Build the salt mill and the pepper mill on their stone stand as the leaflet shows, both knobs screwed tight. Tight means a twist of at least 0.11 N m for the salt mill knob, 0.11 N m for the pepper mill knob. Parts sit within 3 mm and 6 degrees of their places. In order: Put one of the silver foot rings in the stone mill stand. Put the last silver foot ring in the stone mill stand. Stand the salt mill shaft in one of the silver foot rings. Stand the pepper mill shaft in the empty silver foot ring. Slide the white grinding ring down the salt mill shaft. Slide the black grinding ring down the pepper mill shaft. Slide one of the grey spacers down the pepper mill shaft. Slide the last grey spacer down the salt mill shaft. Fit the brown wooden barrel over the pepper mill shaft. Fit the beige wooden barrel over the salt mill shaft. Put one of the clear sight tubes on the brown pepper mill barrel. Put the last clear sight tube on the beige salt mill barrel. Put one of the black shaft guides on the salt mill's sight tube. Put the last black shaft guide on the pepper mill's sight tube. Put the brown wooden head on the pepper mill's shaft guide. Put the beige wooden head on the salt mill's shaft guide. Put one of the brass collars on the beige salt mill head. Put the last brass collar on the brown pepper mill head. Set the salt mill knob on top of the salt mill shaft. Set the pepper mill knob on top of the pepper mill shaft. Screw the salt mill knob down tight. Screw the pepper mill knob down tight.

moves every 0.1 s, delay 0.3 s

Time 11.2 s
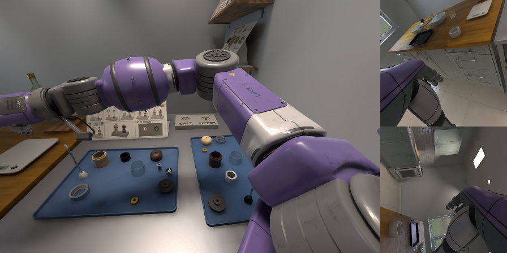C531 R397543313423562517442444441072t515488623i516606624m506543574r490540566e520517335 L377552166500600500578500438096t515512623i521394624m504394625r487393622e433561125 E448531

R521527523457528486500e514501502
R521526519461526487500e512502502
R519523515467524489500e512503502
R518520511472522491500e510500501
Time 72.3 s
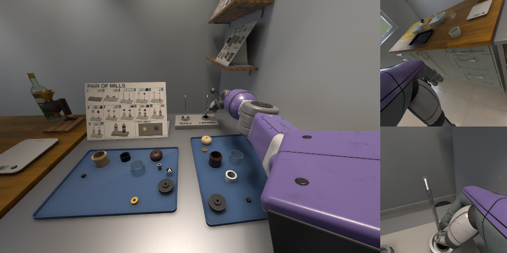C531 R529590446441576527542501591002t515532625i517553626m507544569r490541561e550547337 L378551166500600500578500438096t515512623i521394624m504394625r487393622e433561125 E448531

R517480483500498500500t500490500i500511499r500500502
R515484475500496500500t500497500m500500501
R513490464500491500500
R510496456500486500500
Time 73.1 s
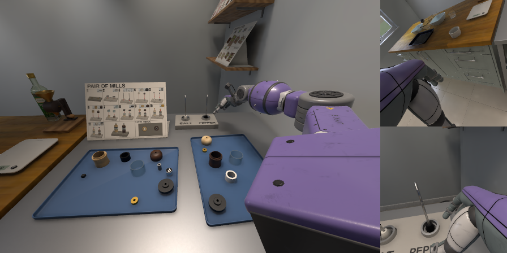C531 R540581425438577516525500597033t515513625i515580625m507544574r490540566e584533322 L378551166500600500578500438096t515512623i521394624m504394625r487393622e433561125 E448531

R503502470500481500500
R502502470500481501500
R503502470500481501500
R503502470500481501500
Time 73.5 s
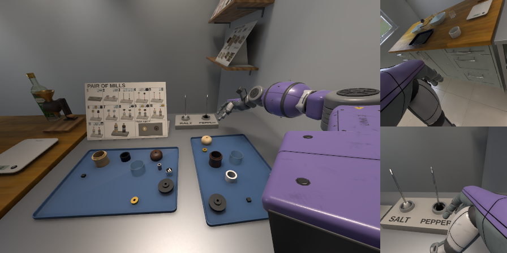C531 R541581412436577501502500600033t515513625i515580625m507544574r490540566e590532317 L378551166500600500578500438096t515512623i521394624m504394625r487393622e433561125 E448531

R502502471500481500500
R502502471500481500500
R502501471500481500500
R503502470500482500500
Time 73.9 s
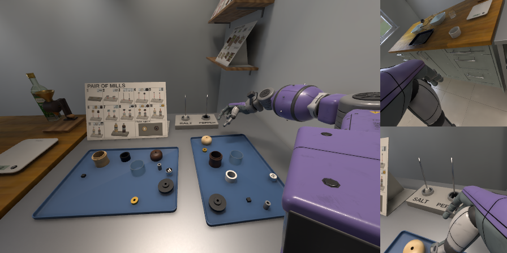C531 R543582397438577482472500596033t515513625i515580625m507544574r490540566e596533312 L378551166500600500578500438096t515512623i521394624m504394625r487393622e433561125 E448531

R502502470500482501500
R502502470500481501500
R502502470500481500500
R502502471500482500500
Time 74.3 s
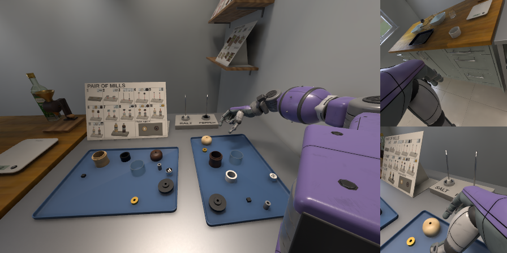C531 R544583385444577468450499587033t515513625i515580625m507544574r490540566e597534310 L378551166500600500578500438096t515512623i521394624m504394625r487393622e433561125 E448531

R502502470500482500500
R502502469500482500500
R502504465499482500500
R501506461499482500500
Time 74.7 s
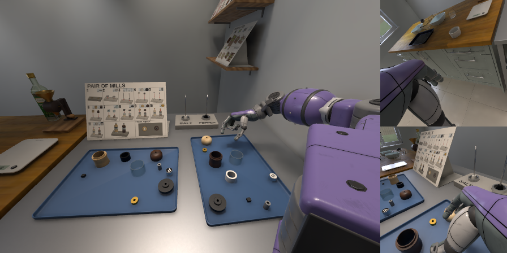C531 R545584371454577455429499570033t515513625i515580625m507544574r490540566e599534308 L378551166500600500578500438096t515512623i521394624m504394625r487393622e433561125 E448531

R499509462500486500500
R498513465500490500500
R497515473499494500500
R496513481499497501500
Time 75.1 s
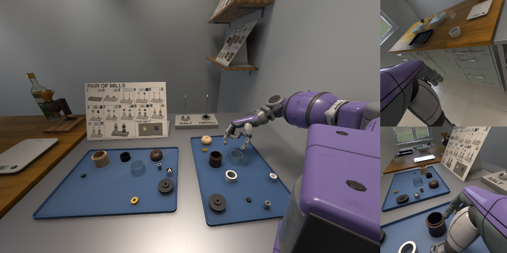C531 R546586355468577445413499549033t515513625i515580625m507544574r490540566e601534304 L378551166500600500578500438096t515512623i521394624m504394625r487393622e433561125 E448531

R496511488
R497507493500499500500
hold
R500501500
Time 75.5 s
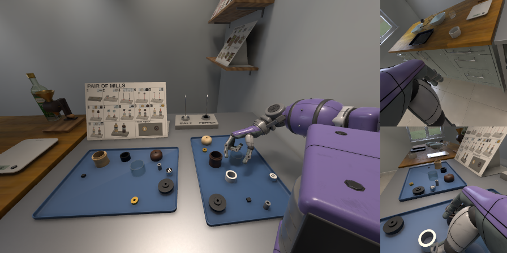C531 R545592345471576442409498542033t515513625i515580625m507544574r490540566e604533300 L378551166500600500578500438096t515512623i521394624m504394625r487393622e433561125 E448531

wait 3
R498503498
R497507495
R495513490500501500500
R493517487
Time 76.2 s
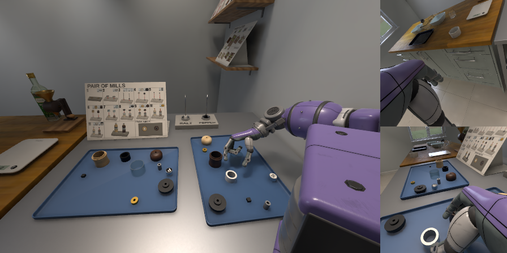C531 R544593343472576442409499542033t515513625i515580625m507544574r490540566e605534299 L378551166500600500578500438096t515512623i521394624m504394625r487393622e433561125 E448531

R493516488
R495514490
R497509493
R498505496
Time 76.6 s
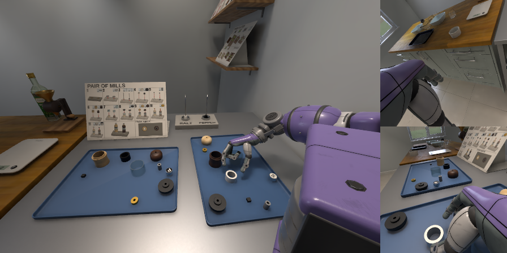C531 R542599339472576442409499542033t515513625i515580625m507544574r490540566e605534298 L378551166500600500578500438096t515512623i521394624m504394625r487393622e433561125 E448531

R499502498
hold
hold
Rt500506500i500495500
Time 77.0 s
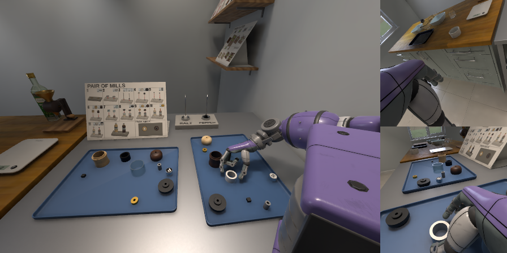C531 R540603336472576442409499542033t515513625i515580625m507544574r490540566e605535298 L378551166500600500578500438096t515512623i521394624m504394625r487393622e433561125 E448531

Rt500511500i500489500
Rt500504500i500496500m500500499
Rm499500500
Rt500502500i500498500
Rt501508499i501491499m500500498r500500499
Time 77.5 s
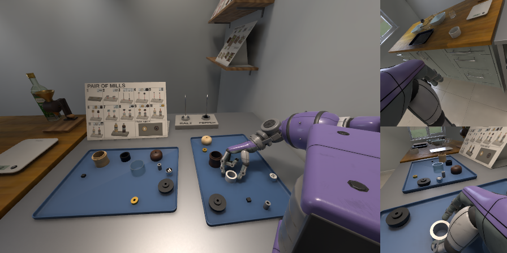C531 R540603336472576442409499542023t515520625i515573625m507544574r490540566e605535298 L378551166500600500578500438096t515512623i521394624m504394625r487393622e433561125 E448531

Rt501514497i501486497m500500497r500500497
Rt501514497i501486497m500500497
Rt501515497i502486497m500500497r500500497
Ri502486497m500500497r500500497
Rm500500497
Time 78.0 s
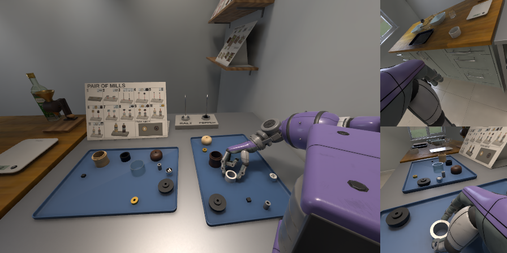C531 R541603336472576442409499542021t515521625i515571625m506544572r490540565e605535298 L378551166500600500578500438096t515512623i521394624m504394625r487393622e433561125 E448531

R500499500m500500497r500500497
R500495500
R500489500m500500497r500501497
R499479503
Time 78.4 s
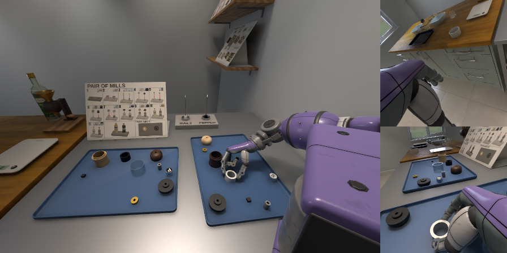C531 R540603336472576442409499542021t515522624i516571625m506544568r490540561e605535298 L378551166500600500578500438096t515512623i521394624m504394625r487393622e433561125 E448531

R497470507500501500500m500500497r500501498
R493464518500505500500
R489463527500508500500m500501498r500501499
R487464534500512500500
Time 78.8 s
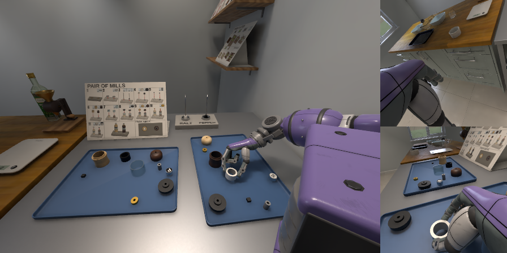C531 R540596337472577442410499543021t515522624i516571625m506544565r490541558e606532296 L378551166500600500578500438096t515512623i521394624m504394625r487393622e433561125 E448531

R486468536500515500500
R487475534500517501500
R487478533500519501500
R487482532500519500500
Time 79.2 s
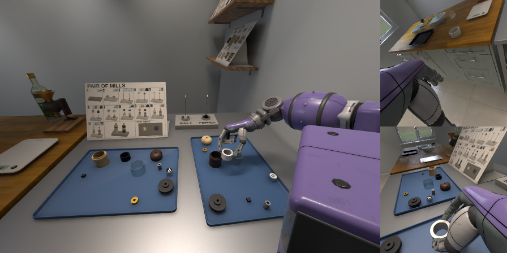C531 R536582348465577446415499553021t515522624i516571625m506545563r490542556e605530298 L378551166500600500578500438096t515512623i521394624m504394625r487393622e433561125 E448531

R488484531501518500500
R488485532501519500500
R487487531500519500500
R487489531500518500500e493496510
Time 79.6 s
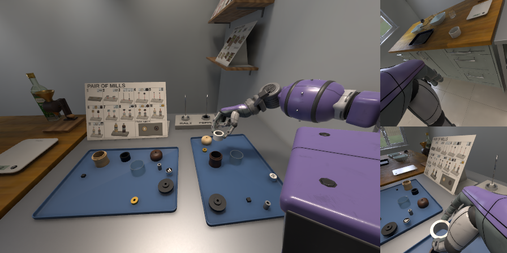C531 R529572364451576458434499575021t515522624i516571625m506545563r490542556e602527302 L378551166500600500578500438096t515512623i521394624m504394625r487393622e433561125 E448531

R487489533501519500500
R487490532501519500500
R486491532501519500500
R486491532501518500500
